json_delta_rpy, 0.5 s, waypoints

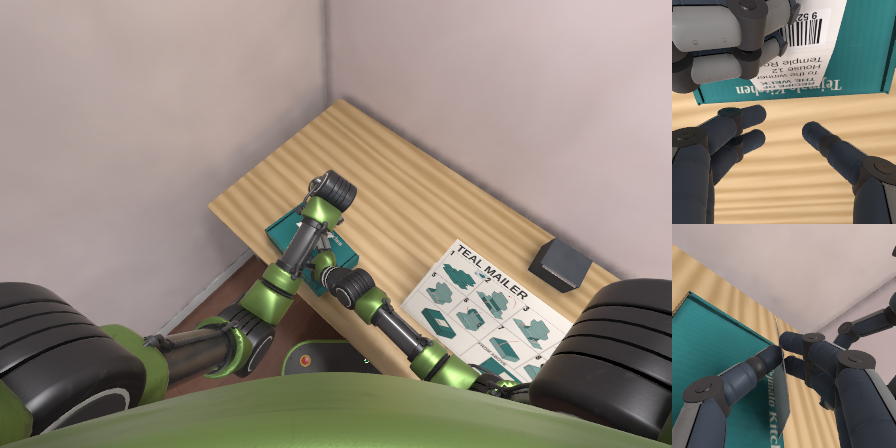R 455 77 946, 92 38 -14, 34 -52 78, 0, tips 0 -9 144, 12 5 145, -12 5 145. L 510 20 950, 0 -8 -100, 86 51 -4, 30, tips 0 24 145, 12 -23 147, -12 -23 147. Base. Head 0 64. Camera 95 0 1747, 44 0 -90, 0 -100 0

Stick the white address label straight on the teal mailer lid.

{"right": {"position": {"x": -5.6, "y": 4.6, "z": -16.0}, "rotation": {"roll": -2.0, "pitch": 0.6, "yaw": 0.9}, "thumb": {"thumb_x": 0.0, "thumb_y": 4.4, "thumb_z": -2.5}, "index": {"index_x": 0.0, "index_y": -4.7, "index_z": -2.0}, "middle": {"middle_x": 0.0, "middle_y": -3.9, "middle_z": -1.8}}, "left": {"position": {"x": -1.5, "y": 3.0, "z": -7.8}, "rotation": {"roll": 0.5, "pitch": 0.3, "yaw": 0.1}, "grip": 0.25, "thumb": {"thumb_x": 0.0, "thumb_y": 0.5, "thumb_z": 0.0}, "index": {"index_x": 0.0, "index_y": 0.4, "index_z": -0.2}, "middle": {"middle_x": 0.0, "middle_y": -0.2, "middle_z": 0.3}}, "base": {"forward": -0.1, "left": -0.2, "turn_left": 0.0}}
